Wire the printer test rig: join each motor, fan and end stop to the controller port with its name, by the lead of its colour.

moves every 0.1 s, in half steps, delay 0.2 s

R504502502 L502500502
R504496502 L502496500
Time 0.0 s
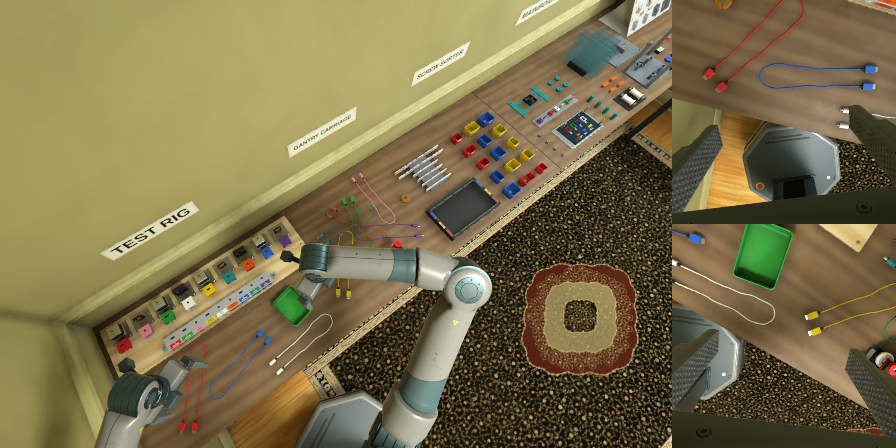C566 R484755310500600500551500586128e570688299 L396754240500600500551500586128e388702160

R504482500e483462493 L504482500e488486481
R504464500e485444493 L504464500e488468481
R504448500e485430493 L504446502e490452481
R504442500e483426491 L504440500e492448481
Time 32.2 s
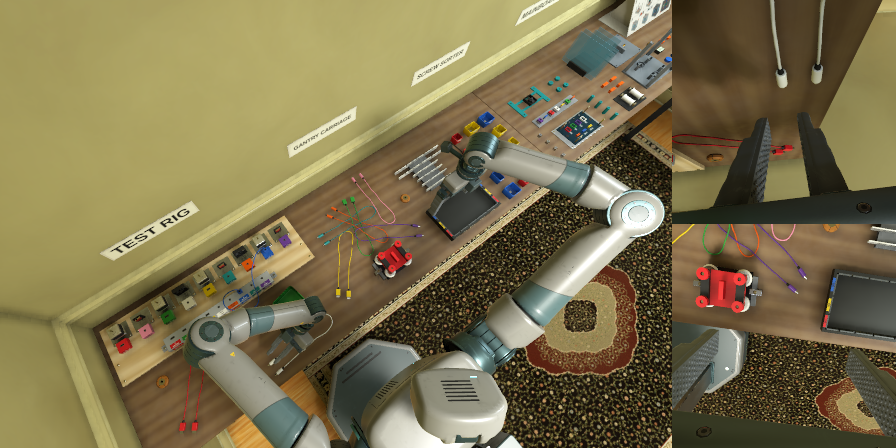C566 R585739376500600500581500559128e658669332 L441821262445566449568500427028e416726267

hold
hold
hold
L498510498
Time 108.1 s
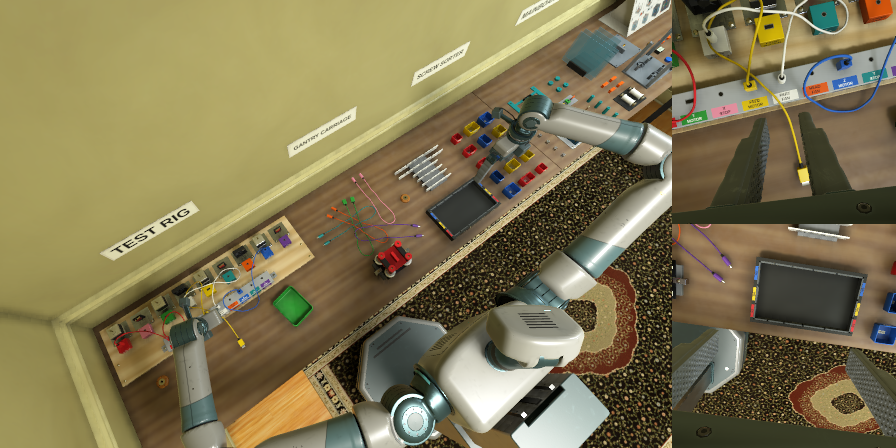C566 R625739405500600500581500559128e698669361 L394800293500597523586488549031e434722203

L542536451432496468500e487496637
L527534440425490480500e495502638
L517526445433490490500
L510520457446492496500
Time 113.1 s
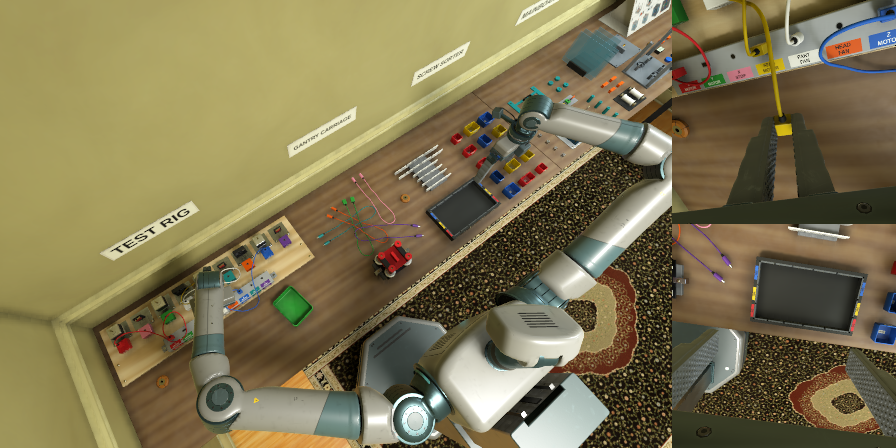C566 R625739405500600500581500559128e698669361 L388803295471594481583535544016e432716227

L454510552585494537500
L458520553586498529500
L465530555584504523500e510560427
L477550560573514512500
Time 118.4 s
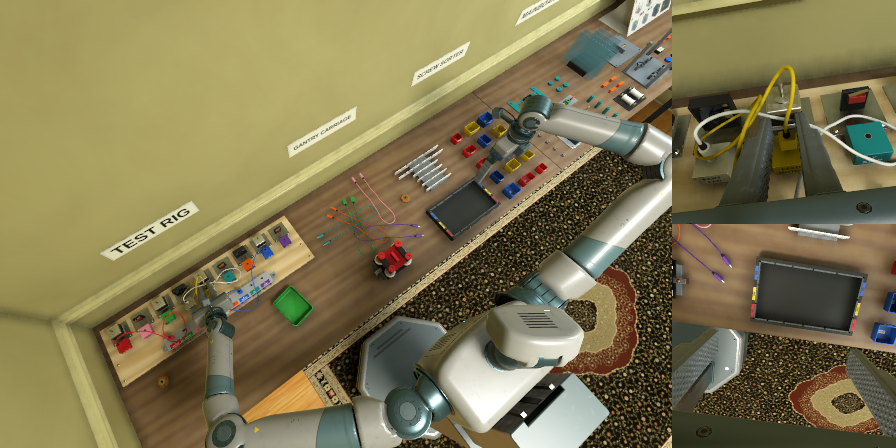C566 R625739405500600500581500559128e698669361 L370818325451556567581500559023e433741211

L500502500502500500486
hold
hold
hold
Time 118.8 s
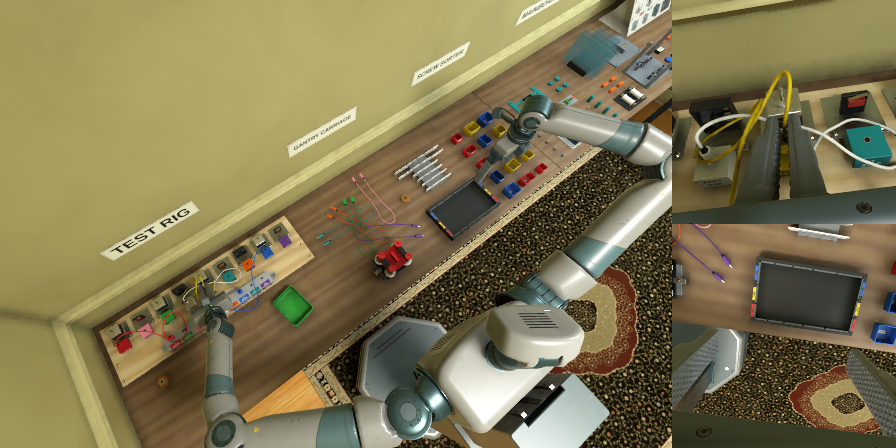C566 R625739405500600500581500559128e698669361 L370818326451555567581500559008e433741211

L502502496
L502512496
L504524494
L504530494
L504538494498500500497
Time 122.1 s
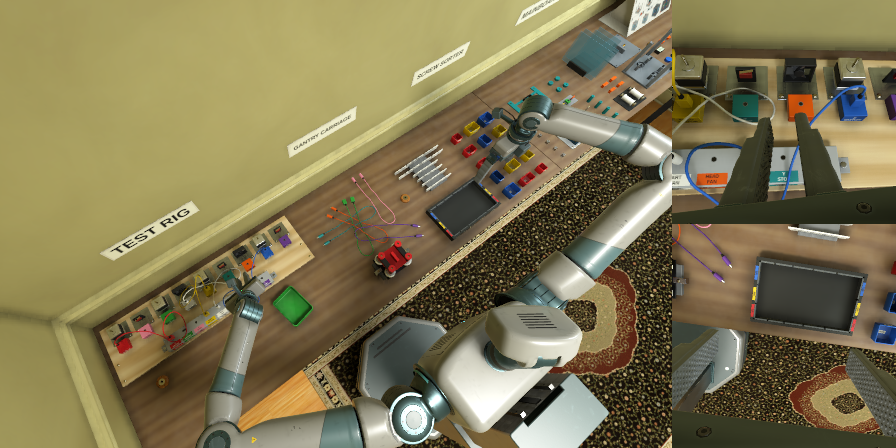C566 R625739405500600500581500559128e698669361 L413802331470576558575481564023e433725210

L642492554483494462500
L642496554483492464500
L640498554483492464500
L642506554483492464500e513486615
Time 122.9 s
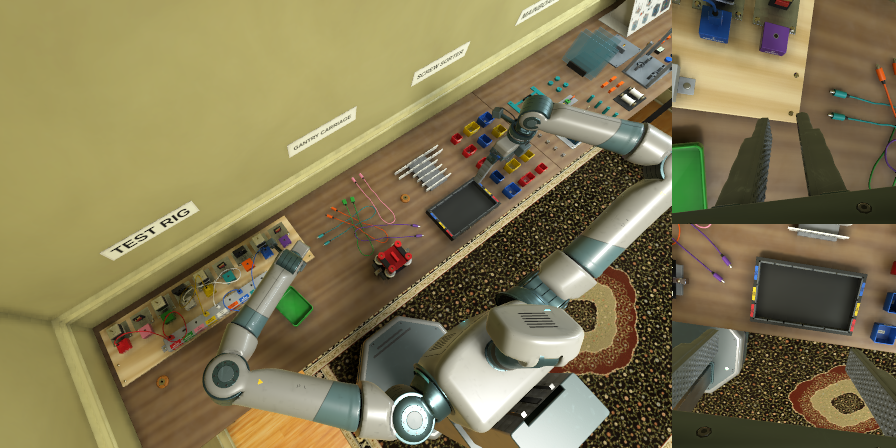C566 R625739405500600500581500559128e698669361 L467801353504593537554467577026e435716251

L640510554481492466500
L640510554481492468500
L640512554479490468500e549528610
L640510552479490468500e554528605
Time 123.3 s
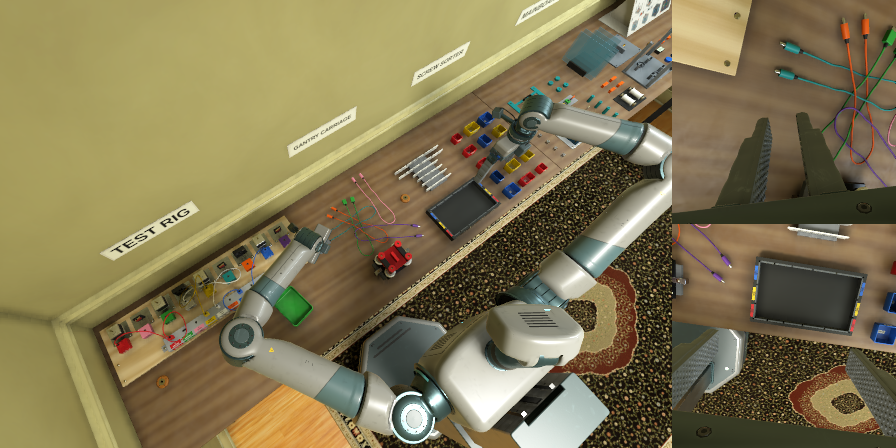C566 R625739405500600500581500559128e698669361 L492802363522594525543467584026e441719271

L640512552479492468500e560534603
L640514552478492470500e566546602
L640516554478492470500e570552598
L640518552476492470500e580556597
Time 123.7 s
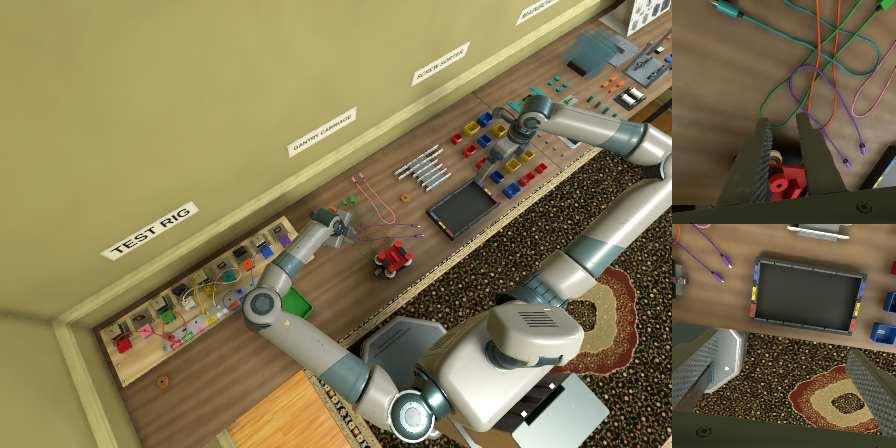C566 R625739405500600500581500559128e698669361 L518804373538591513533473591026e452725290

L638522552476492470500e587560591
L638520554476492470500
L638520552476492472500
L638522552476492472500
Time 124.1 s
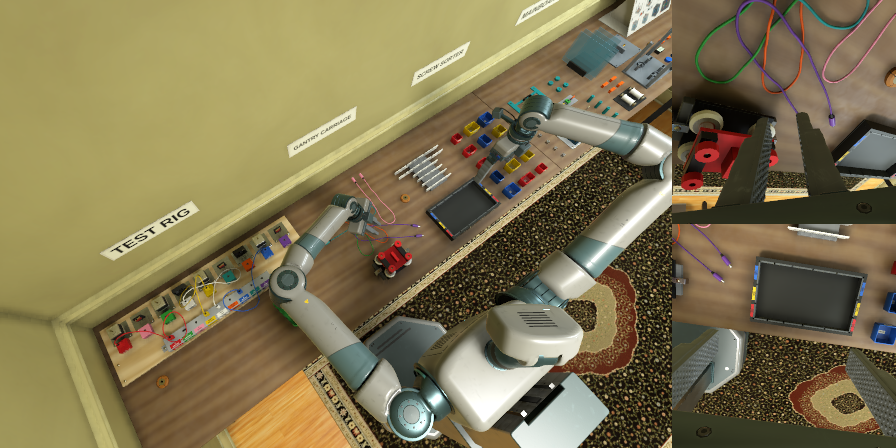C566 R625739405500600500581500559128e698669361 L543807383554584502524482595026e467735307

L636522551476492474500e622564572
L627526547478492476500e625560564
L609536539480494478500e624558552
L576550526485496485500
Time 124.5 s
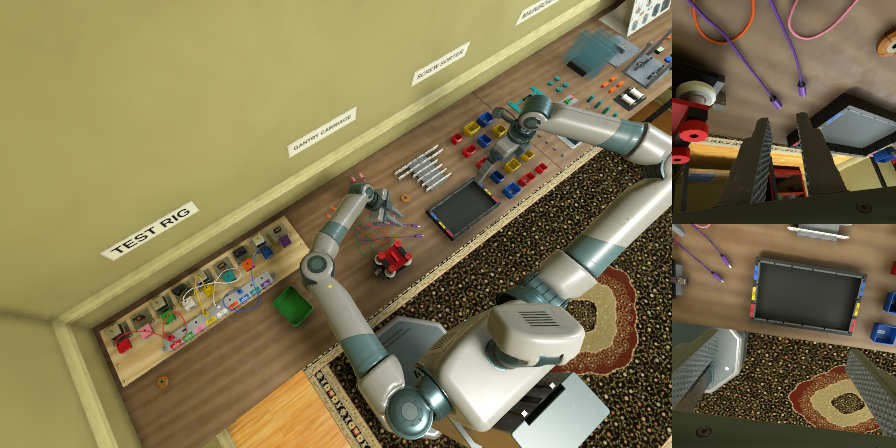C566 R625739405500600500581500559128e698669361 L567812392568573492518495598026e488747321

L545560516493498491500
L520554506498498496500
L506542498
L500524496
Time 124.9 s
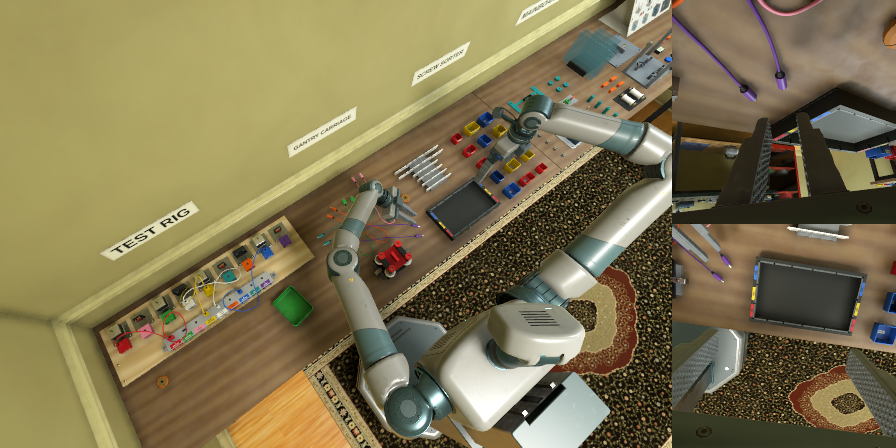C566 R625739405500600500581500559128e698668361 L578821397573567488516501599026e503757325

hold
hold
hold
hold
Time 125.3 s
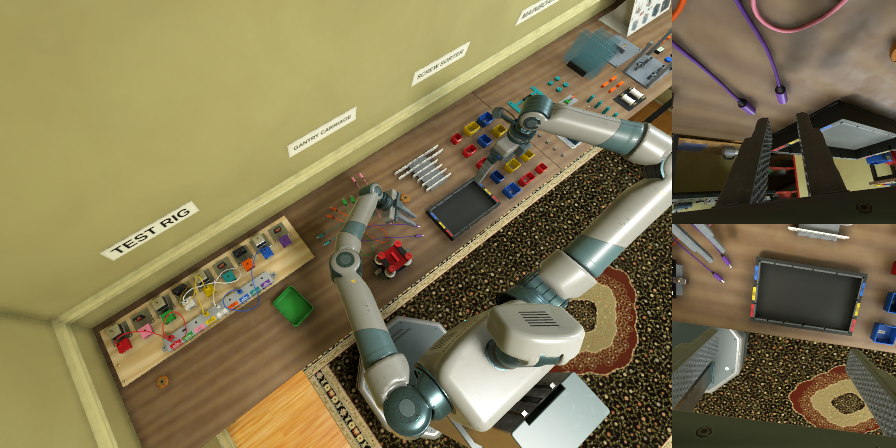C566 R625739405500600500581500559128e698669361 L578824396573567488516500599026e504759325

L498500498
hold
L502506498
L506514497
L510524495500498500500
L514534495
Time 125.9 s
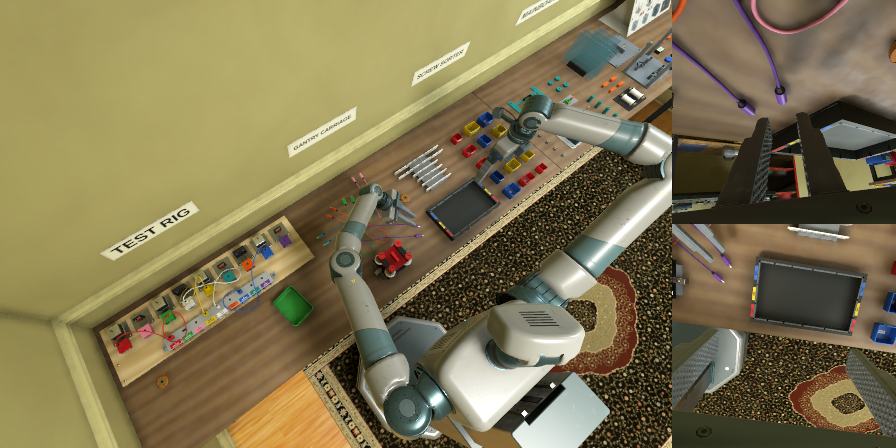C566 R625739405500600500581500559128e698669361 L578824397573567488516500599026e505760325

L514538495
L512536495
L508528495
L506518497
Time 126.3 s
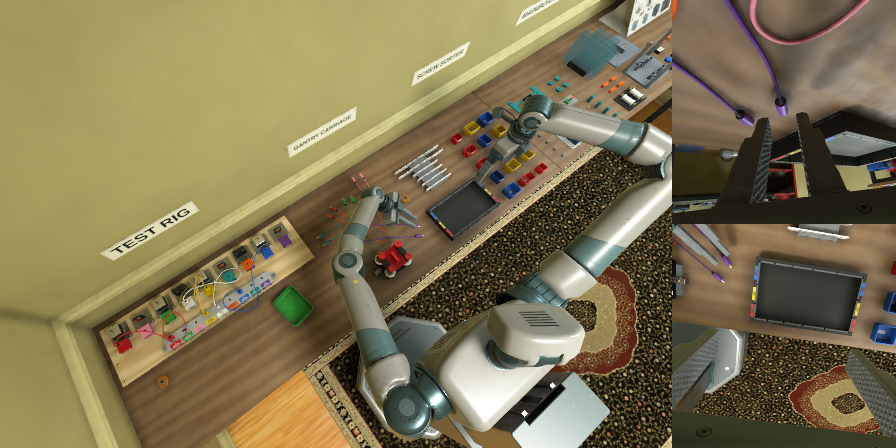C566 R625739405500600500581500559128e698669361 L580830396573567489515500599026e508763325

L502512496
hold
L500502496502500500474
hold
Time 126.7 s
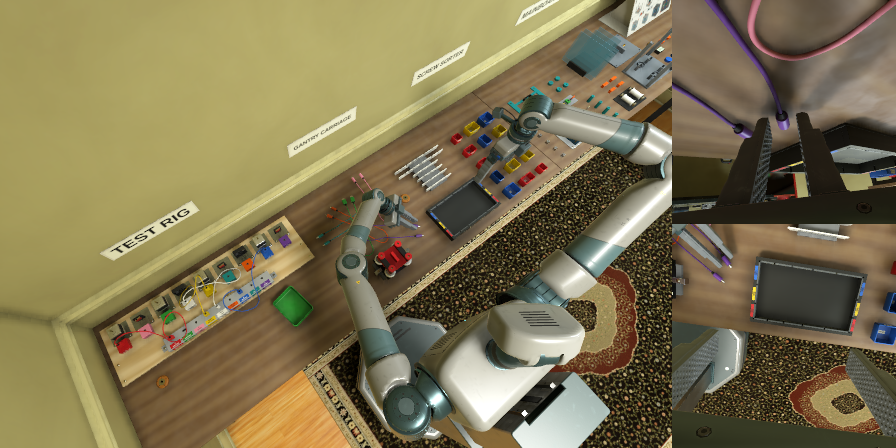C566 R625739405500600500581500559128e698669361 L581833396573567489515500599026e509765325

hold
hold
L498494498
L500482498
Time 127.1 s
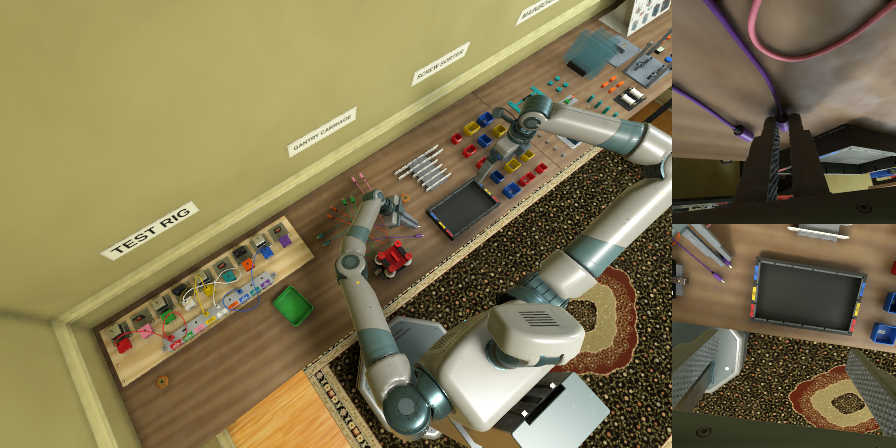C566 R625739405500600500581500559128e698669361 L582834396573567489515500599011e508765324

L498464496e486470505
L494442496502500504500
L485420493505504512500
L473406490510508527500
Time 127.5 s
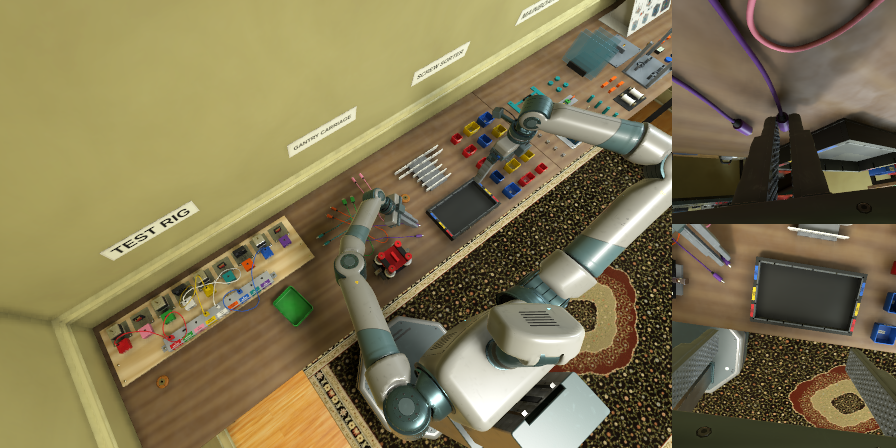C566 R625739405500600500581500559128e698668361 L581830396573567490515500599011e505761325

L461396487515512539500
L451390484518516550500e475344512
L443388483519518556500e491330507
L441388481519520560500e514330505
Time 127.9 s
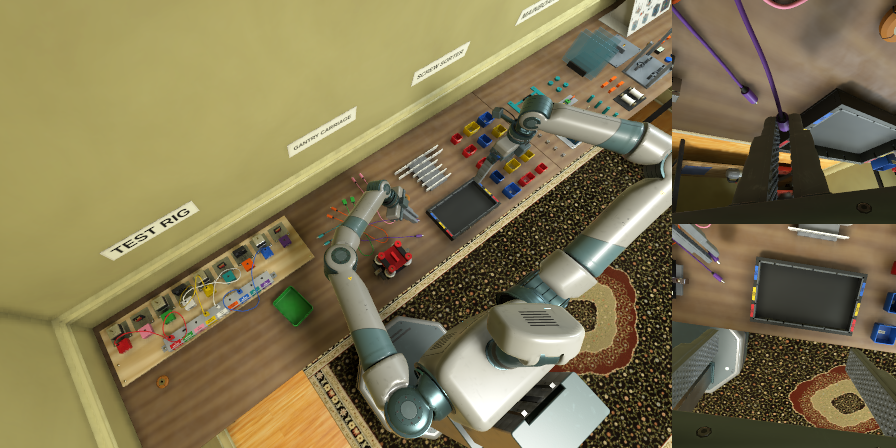C566 R625739405500600500581500559128e698669361 L576813395559580492520496598011e497739326

L441388481517522560500e534340503
L441388481513522561500e550348496
L441388483511520559500e557360491
L443386483511518557500e559370485
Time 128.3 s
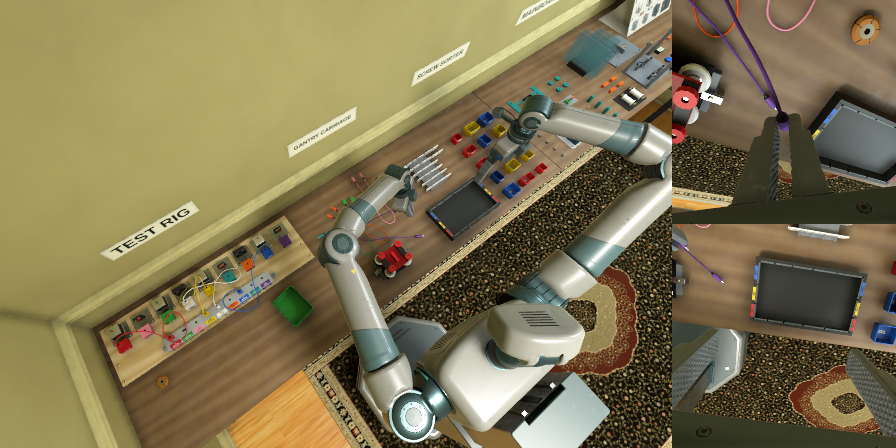C566 R625739405500600500581500559128e698669361 L566792392526596497534494594011e500710326

L451384480512514549500e548382476
L462380479515508537500e533392467
L472380476518500526500e517400459
L478378474519496518500e508404450
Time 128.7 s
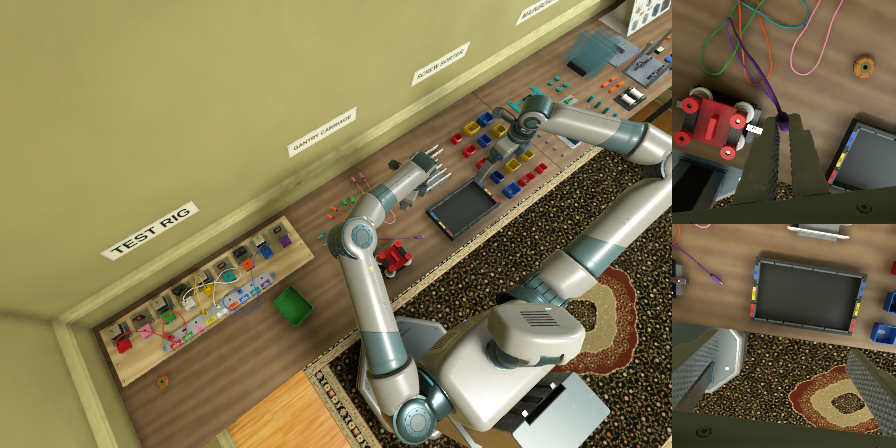C566 R625739405500600500581500559128e698668361 L557774390496600502544500590011e506692323

L482376474521494514500e502408446
L484376475521494512500e503414444
L484376475521494510500e503418442
L484376475521494510500e505422440
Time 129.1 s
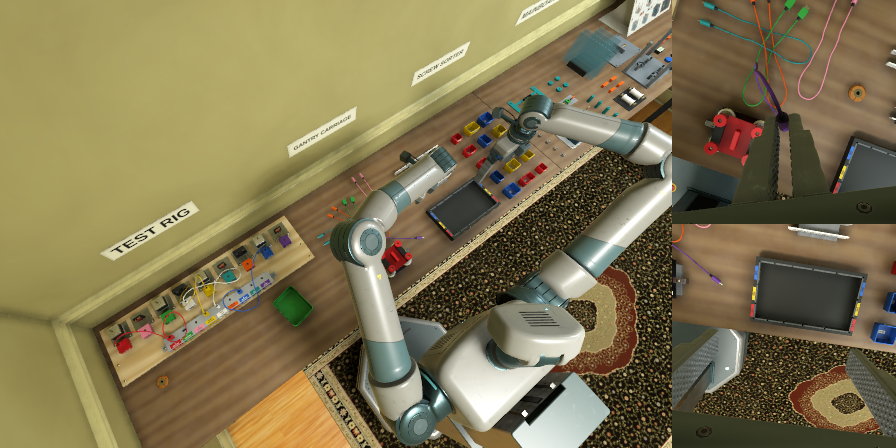C566 R625739405500600500581500559128e698668361 L553749385481597515543494590011e508670312

L484376475521492510500e507426438
L484376475523492510500e509432439
L484376477523494510500e509436437
L484376475523494508500e511440437
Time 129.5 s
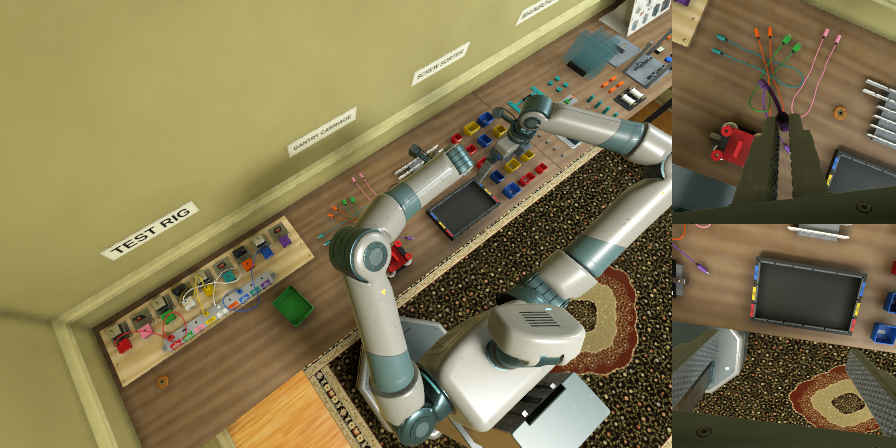C566 R625739405500600500581500559128e698668361 L550727382475593528540484590011e508656300

L484376475521494508500e513444437
L484376475523494508500e513448437
L484376475523494510500e515452439
L482376474523494510500e517456439
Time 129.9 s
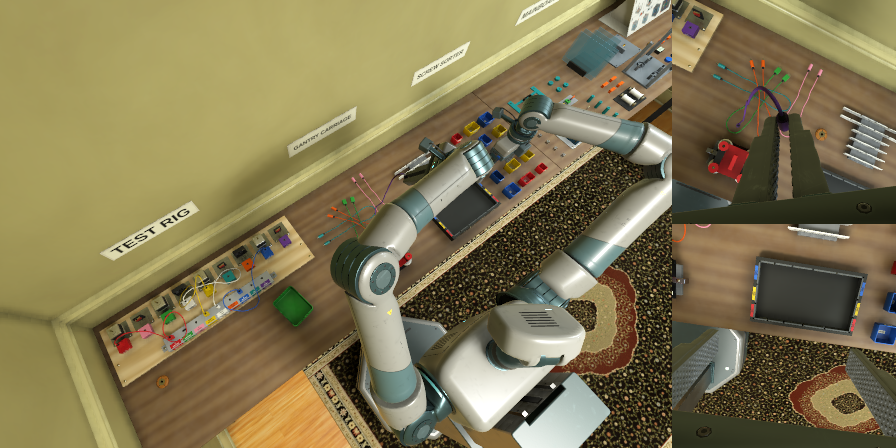C566 R625739405500600500581500559128e698668361 L547707378469587538538474589011e509647291

L484380475523494508500e517460443
L484384475523494508500e517464445
L486400479519496508500e516472455
L489424483516498505500
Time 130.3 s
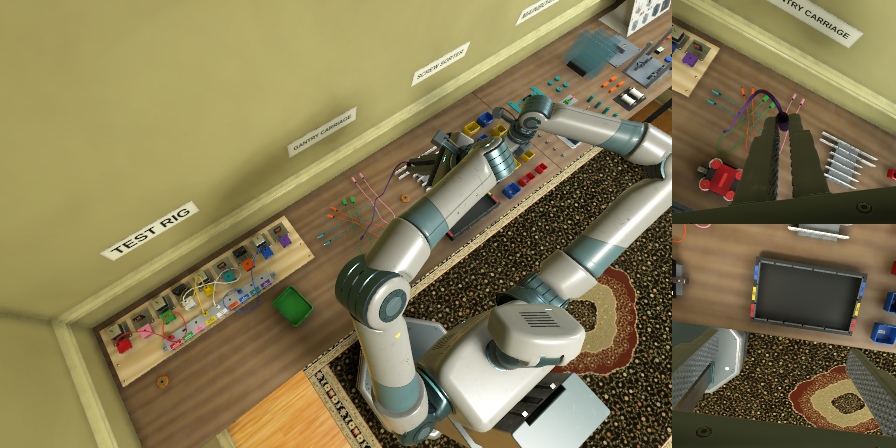C566 R625739405500600500581500559128e698669361 L545685374463579549536464586011e511639279

L493452489510498503500
hold
hold
hold
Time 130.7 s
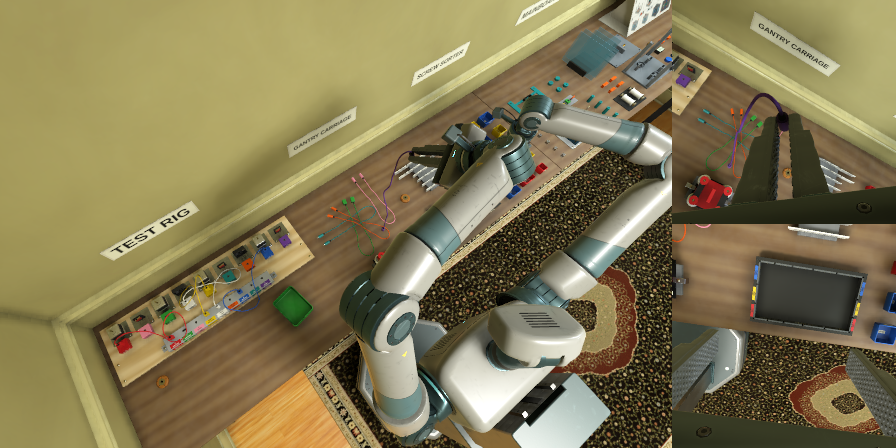C566 R625739405500600500581500559128e698669361 L543669372460573556536456583011e513635272

hold
hold
hold
L498500494
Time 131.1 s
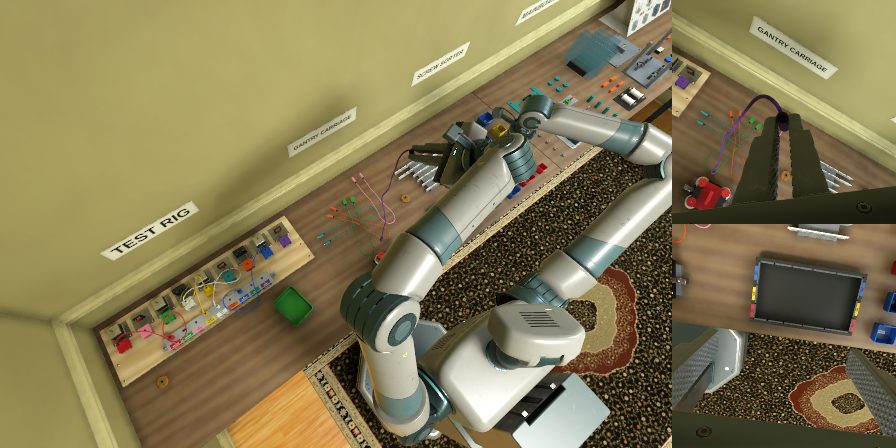C566 R625739405500600500581500559128e698669361 L543669372460572556536456583011e513635272

L497500494
hold
hold
hold
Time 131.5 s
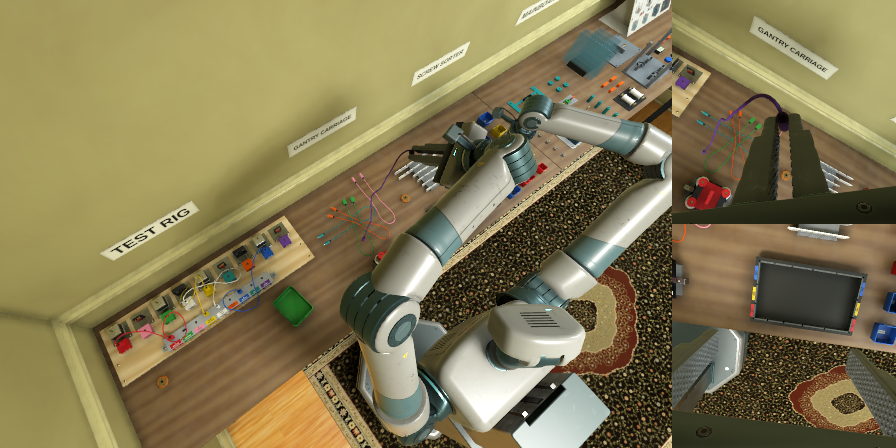C566 R625739405500600500581500559128e698669361 L542669371460572556535456583011e513635271

hold
hold
hold
hold
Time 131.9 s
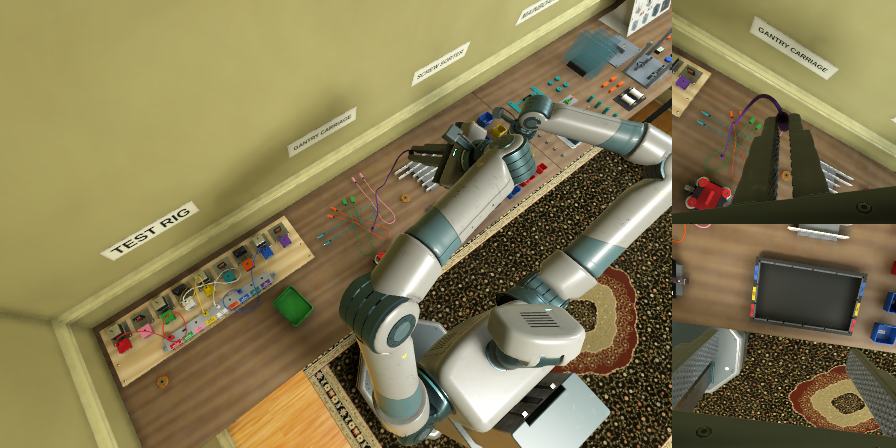C566 R625739405500600500581500559128e698669361 L542669371460572556536456583011e513635271

hold
hold
hold
hold
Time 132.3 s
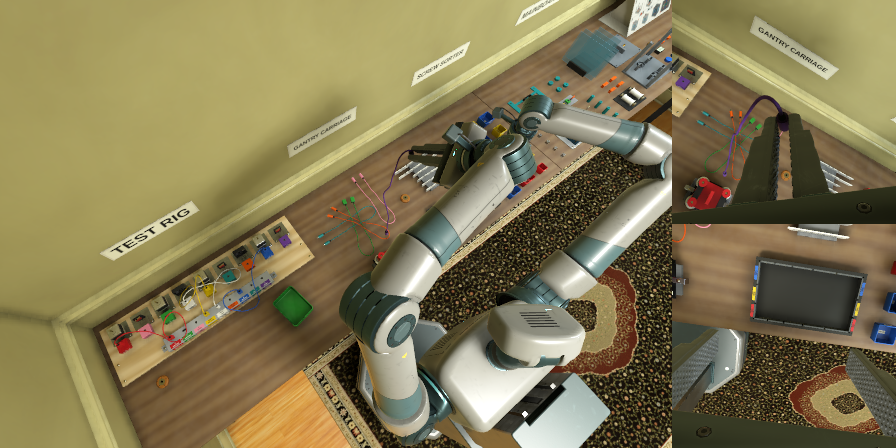C566 R625739405500600500581500559128e698669361 L542669371460572556536456583011e513635271

hold
hold
hold
hold
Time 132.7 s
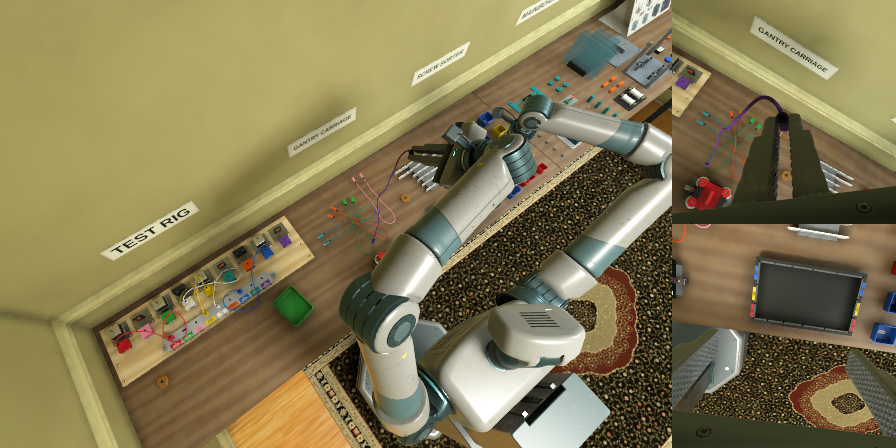C566 R625739405500600500581500559128e698669361 L542669371460572556536456583011e513635271

hold
hold
hold
hold
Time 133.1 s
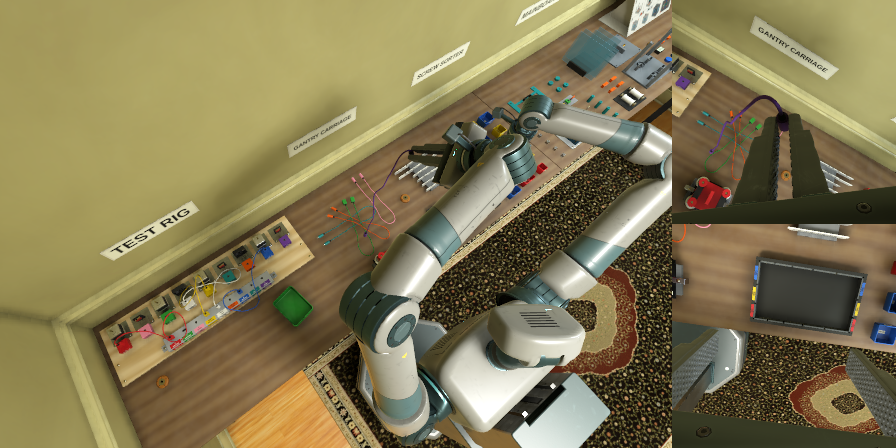C566 R625739405500600500581500559128e698669361 L542669371460572556536456583011e513635271

hold
hold
hold
hold
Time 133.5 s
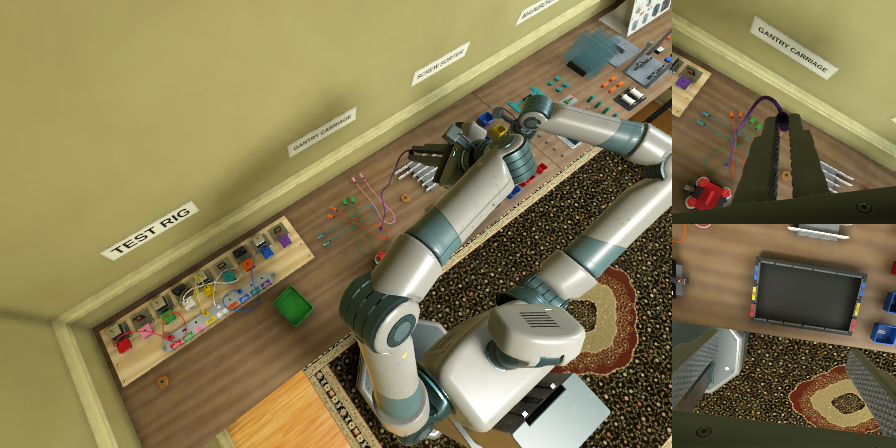C566 R625739405500600500581500559128e698669361 L542669371460572556536456583011e513635271

hold
hold
hold
hold
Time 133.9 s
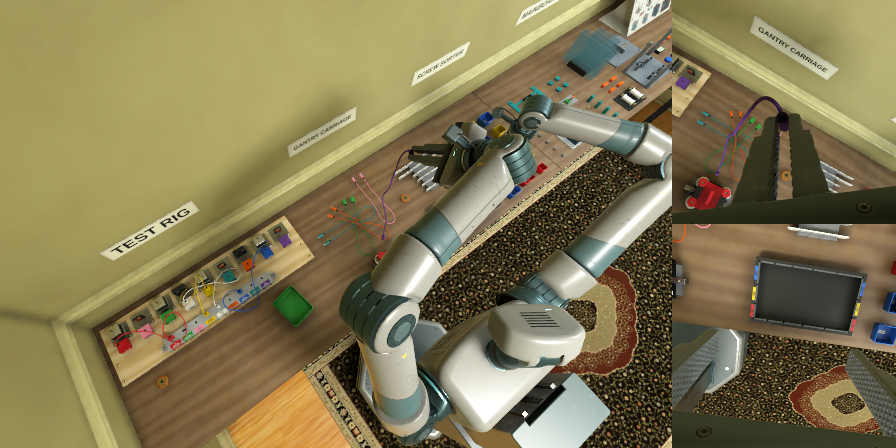C566 R625739405500600500581500559128e698669361 L542669371460572556536456583011e513635271

hold
hold
hold
hold
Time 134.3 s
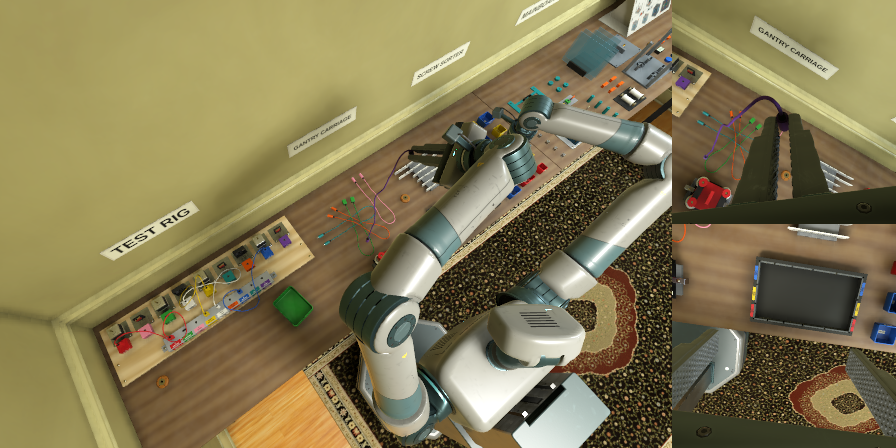C566 R625739405500600500581500559128e698669361 L542669371460572556536456583011e513635271

hold
hold
hold
hold
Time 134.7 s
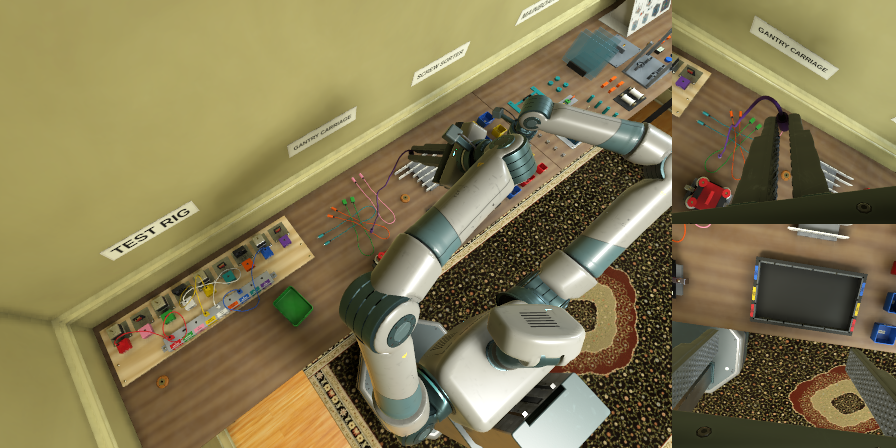C566 R625739405500600500581500559128e698669361 L542669371460572556536456583011e513635271

hold
hold
hold
hold
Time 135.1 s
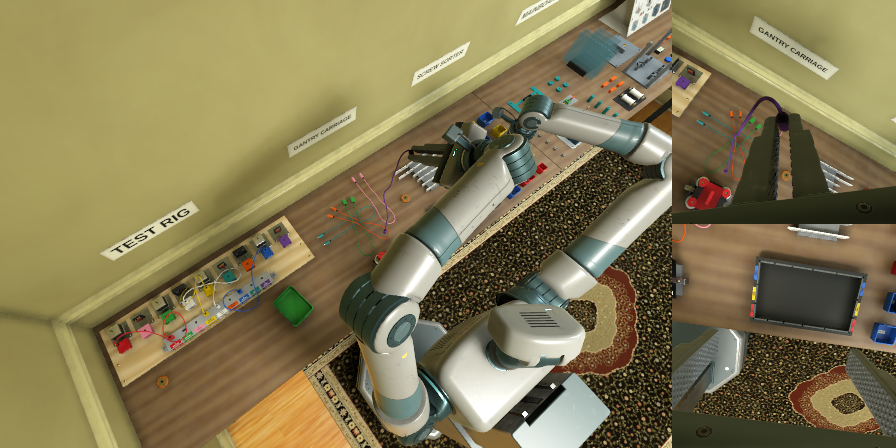C566 R625739405500600500581500559128e698669361 L542669371460572556536456583011e513635271

hold
hold
hold
hold
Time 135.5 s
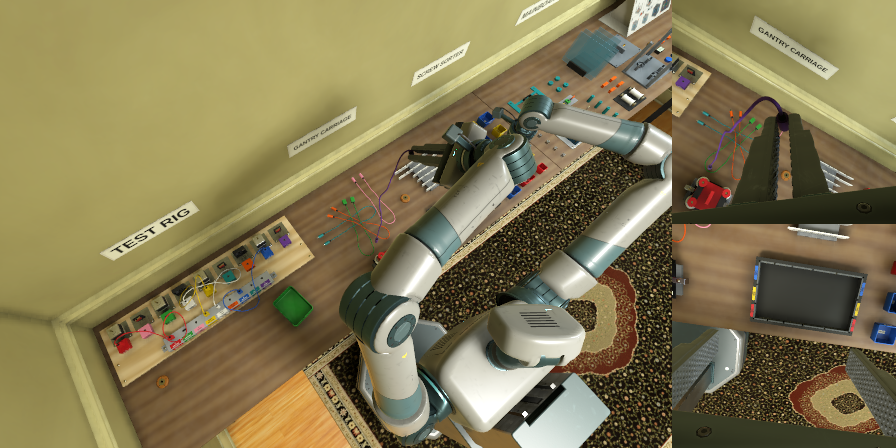C566 R625739405500600500581500559128e698669361 L542669371460572556536456583011e513635271

hold
hold
hold
hold
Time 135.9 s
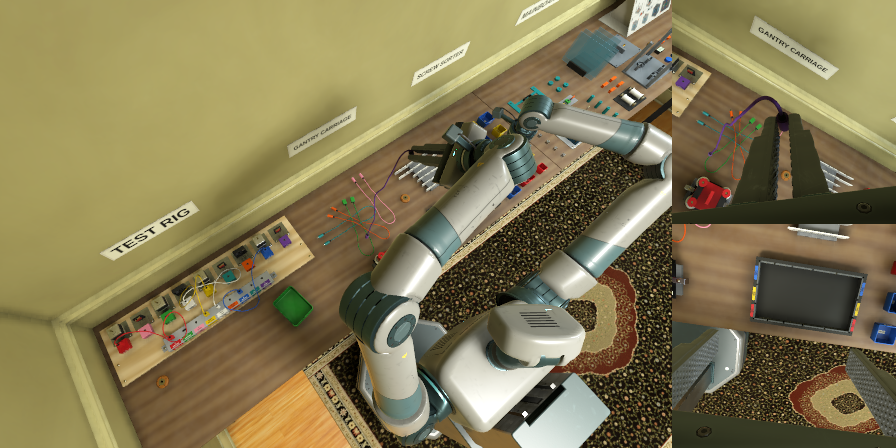C566 R625739405500600500581500559128e698669361 L542669371460572556536456583011e513635271

hold
hold
hold
hold
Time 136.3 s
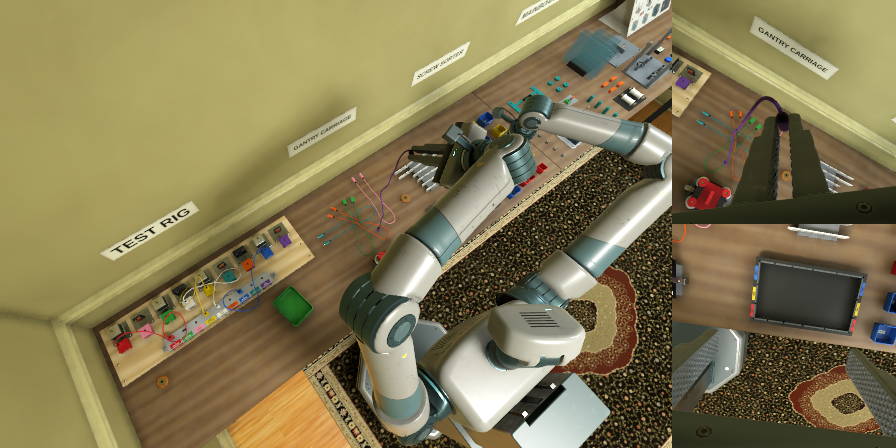C566 R625739405500600500581500559128e698669361 L542669371460572556536456583011e513635271

hold
hold
hold
hold
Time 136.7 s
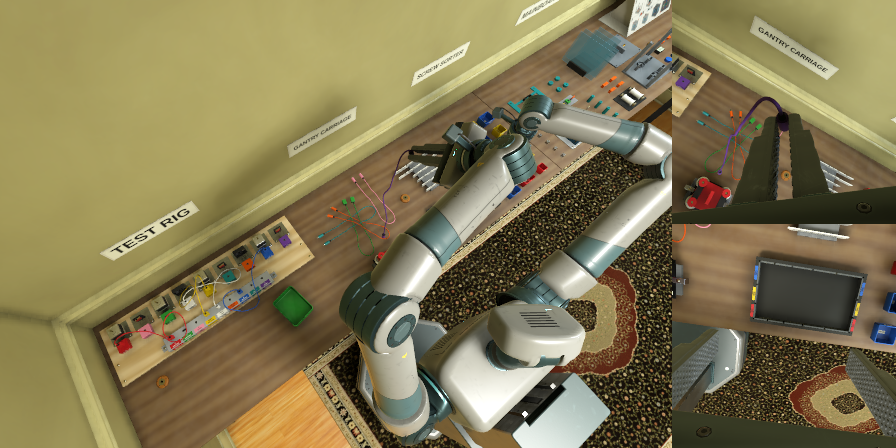C566 R625739405500600500581500559128e698669361 L542669371460572556536456583011e513635271

hold
hold
hold
hold
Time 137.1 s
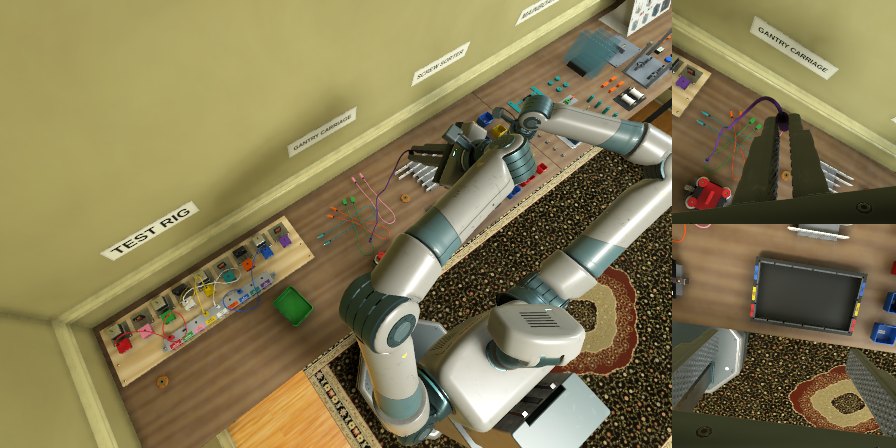C566 R625739405500600500581500559128e698669361 L542669371460572556536456583011e513635271

hold
hold
hold
hold
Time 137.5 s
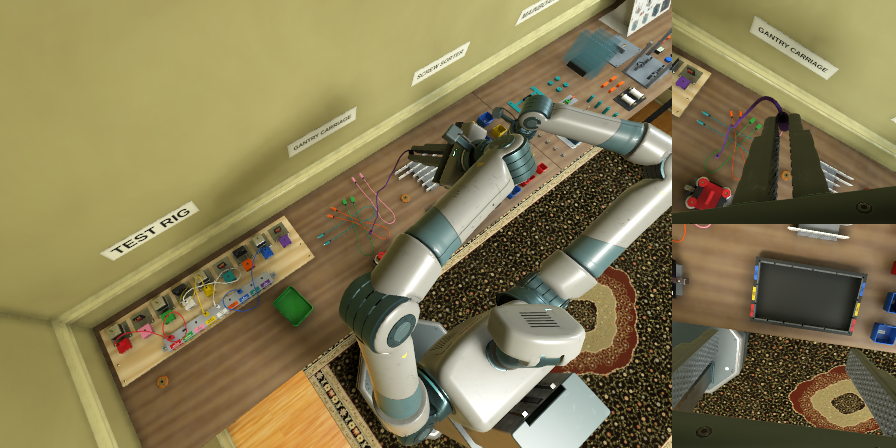C566 R625739405500600500581500559128e698669361 L542669371460572556536456583011e513635271

hold
hold
hold
hold
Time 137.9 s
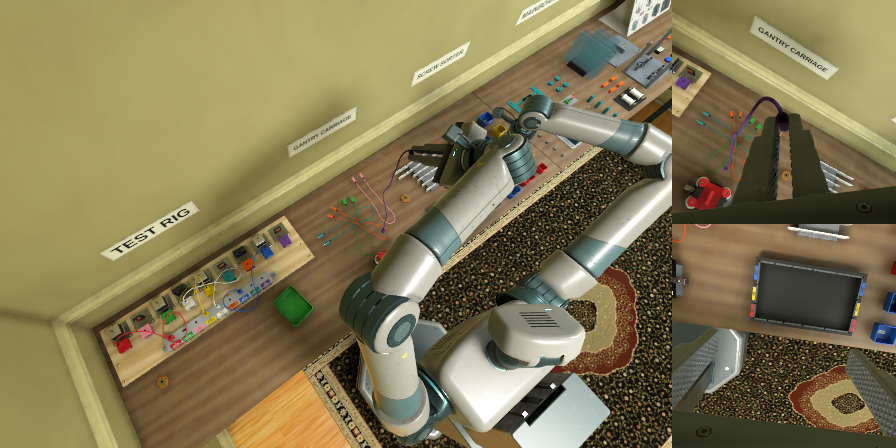C566 R625739405500600500581500559128e698669361 L542669371460572556536456583011e513635271

hold
hold
hold
hold
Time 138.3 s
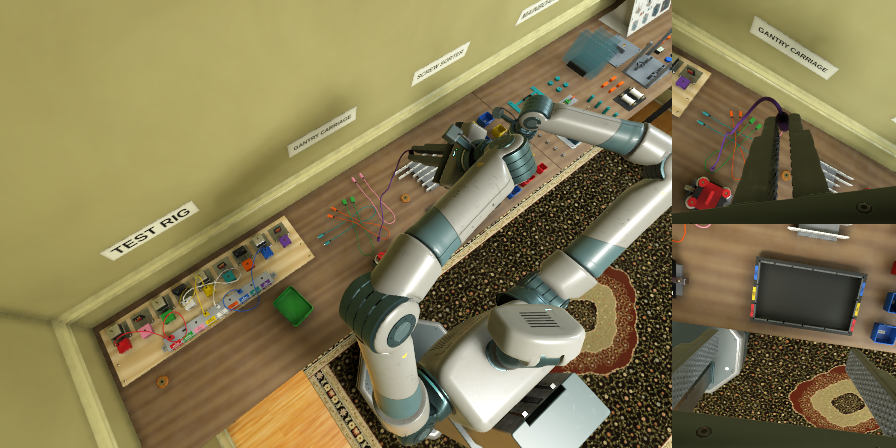C566 R625739405500600500581500559128e698669361 L542669371460572556536456583011e513635271

hold
hold
hold
hold
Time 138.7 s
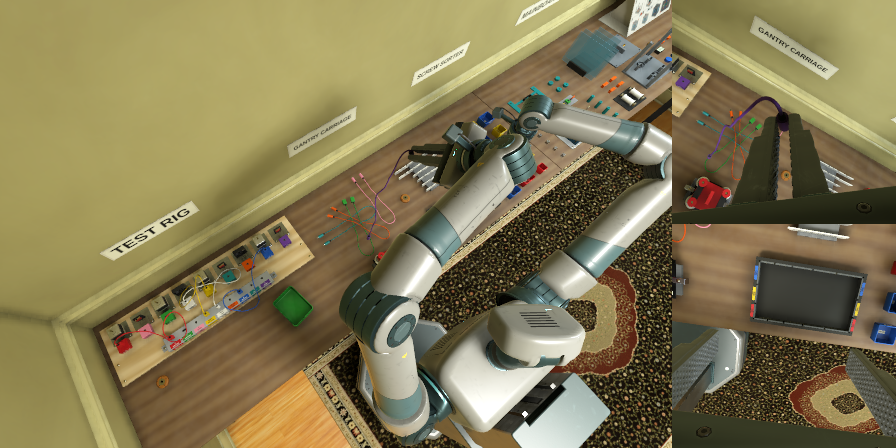C566 R625739405500600500581500559128e698669361 L542669371460572556536456583011e513635271

hold
hold
hold
hold
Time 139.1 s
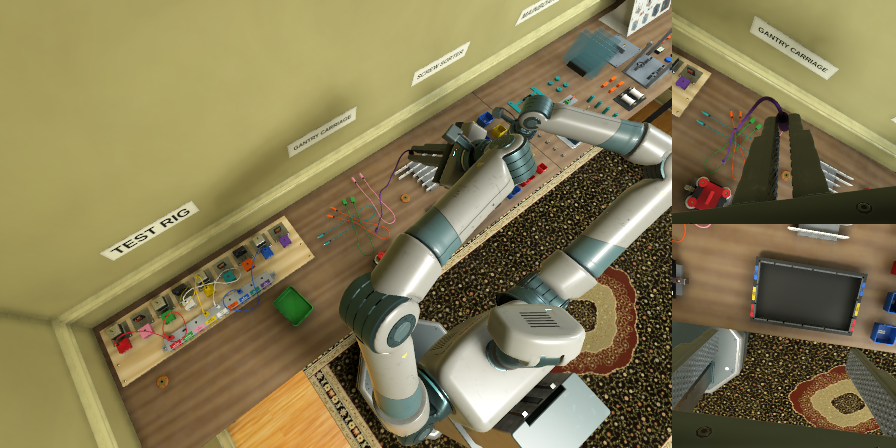C566 R625739405500600500581500559128e698669361 L542669371460572556536456583011e513635271

L493502485498498504500
L484502475493496507500
L469502457489492515500
L457502442484488521500
